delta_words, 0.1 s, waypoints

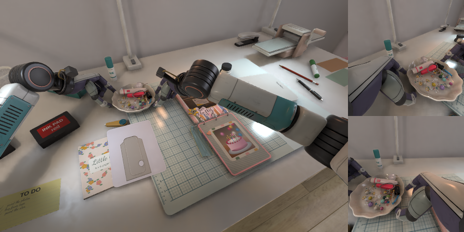R -58 388 455, -58 82 1, 2 -1 100, 33, tips 15 11 122, 15 83 123, 7 36 87, -8 31 78, -18 32 71. L -219 388 456, 57 82 -1, -2 0 -100, 34, tips 15 -11 122, 16 -84 123, 6 -36 87, -8 -31 78, -18 -32 71. Camera 1162, 0 73 69, 100 0 0

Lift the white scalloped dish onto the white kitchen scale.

R left 7 down 1t500500500i500500500m499500500r500500499l501500500 L right 7 down 1 near 1t500500500i500500500m500500500r500500499l501500500
